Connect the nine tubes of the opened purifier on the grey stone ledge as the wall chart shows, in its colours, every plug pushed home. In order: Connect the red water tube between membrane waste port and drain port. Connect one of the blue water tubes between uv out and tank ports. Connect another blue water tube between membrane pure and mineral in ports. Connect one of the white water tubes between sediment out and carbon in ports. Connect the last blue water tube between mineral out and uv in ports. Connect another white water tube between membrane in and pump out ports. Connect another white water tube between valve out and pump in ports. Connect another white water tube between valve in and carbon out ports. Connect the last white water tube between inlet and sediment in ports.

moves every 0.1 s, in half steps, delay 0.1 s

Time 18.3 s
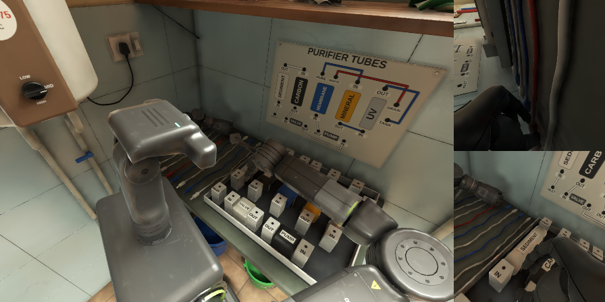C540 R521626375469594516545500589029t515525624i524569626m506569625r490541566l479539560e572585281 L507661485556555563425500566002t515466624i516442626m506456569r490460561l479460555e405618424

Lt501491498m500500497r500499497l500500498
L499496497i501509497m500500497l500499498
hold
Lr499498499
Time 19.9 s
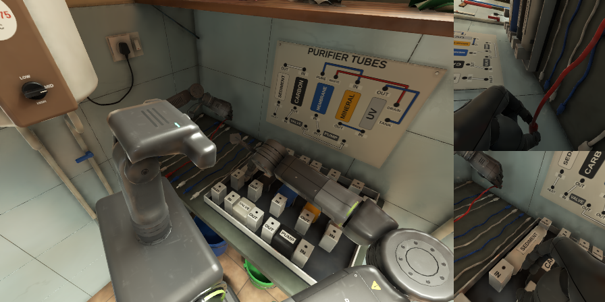C540 R521626375469594516545500589029t515525624i524569626m506569625r490541566l479539560e572585281 L503635479542576549423501564003t515466625i516442626m507455563r490457556l478458551e409612426

L483406469467490527500t503473489i505526488
L483412466466488526500t504470487i506529486
L482418464464488525500t504467484i506532483
L480422463465486523500t505465483i507534482
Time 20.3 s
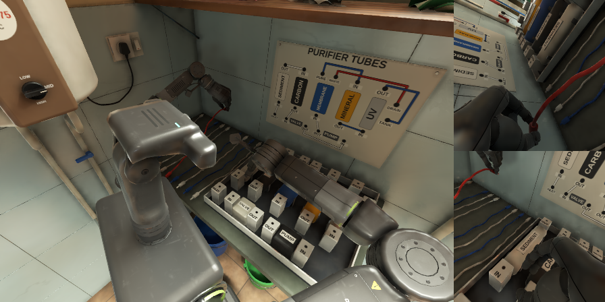C540 R521626375469594516545500589029t515525624i524569626m506569625r490541566l479539560e572585281 L499618474525591533419501559002t515466624i516442626m507455563r490457556l478458551e418605428

L480426460466484522500t504466483
L480430460466482522500
L480434460465480519500t504467484i507533482
L480436460465480519500t503475490i505527488r500500499
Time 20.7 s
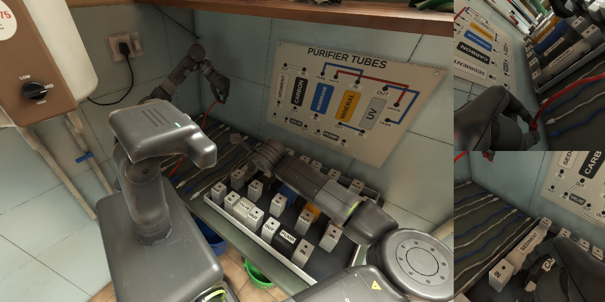C540 R521626375469594516545500589029t515525624i524569626m506569625r490541566l479539560e572585281 L495605466509599513413501550001t515465624i516442626m507455563r490457556l478458551e426597429

L479440457465478516500t502483494i503519493m500500499r500499499l500499499
L477444456466478514500i503518493e509468493
L476446455467474513500t502484494
L477446453468474511500l501500500
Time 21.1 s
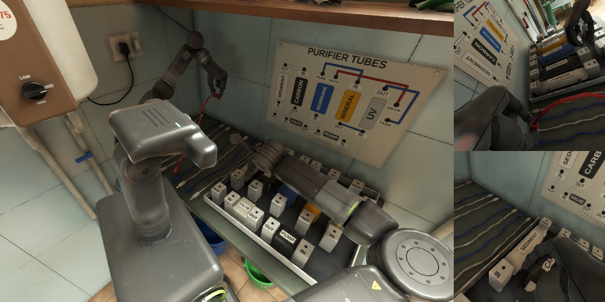C540 R521626375469594516545500589029t515525624i524569626m506569625r490541566l479539560e572585281 L490592457497599488406502535002t515465624i516442626m507455562r490456555l478457550e430590427

L478450452469472509500t502483494i503518493m500500501r500501500
L478454452468470507500
L478456452469468505500
L476458451469468505500
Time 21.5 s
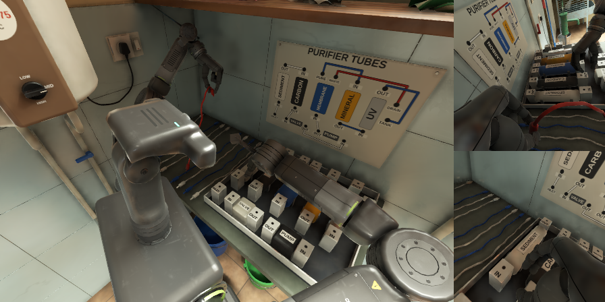C540 R521626375469594516545500589029t515525624i524569626m506569625r490541566l479539560e572585281 L486584449496595470402502519003t515466624i516442626m507455563r490457555l478458550e428589427

L478458447473468502500
L481460447474466501500
L482464448478466498500
L482468452479466499500
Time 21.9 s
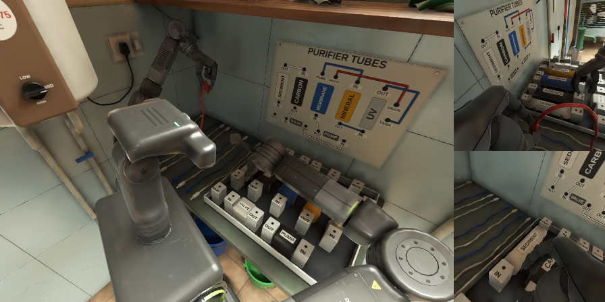C540 R521626375469594516545500589029t515525624i524569626m506569625r490541566l479539560e572585281 L482577439502588453400501498003t515466624i516442626m507455563r490457555l478458550e420591426

L485472456484470500500
L489476461487474499500
L492480467489478498500
L493484473492482498500
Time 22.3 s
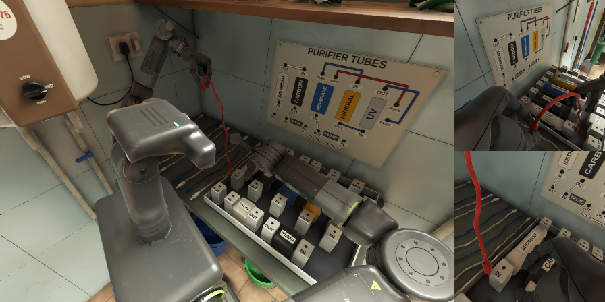C540 R521626375469594516545500589029t515525624i524569626m506569625r490541566l479539560e572585281 L480571431513582445403500477003t515466624i516442626m507455563r490457555l478458550e412594425

L494488478494486499500
L496492484
L499494490498496499500
L500496493500498500500
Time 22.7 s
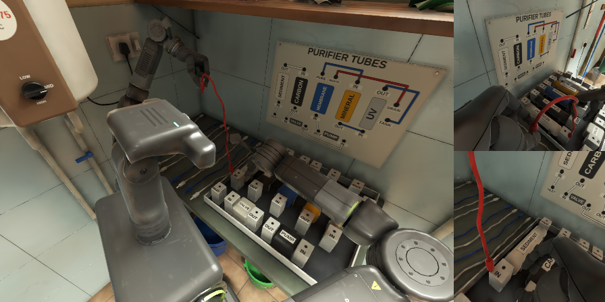C540 R521626375469594516545500589029t515525624i524569626m506569625r490541566l479539560e572585281 L479569427519580443405500468003t515466624i516442626m507455563r490457555l478458550e409595424

hold
L499498497
hold
hold
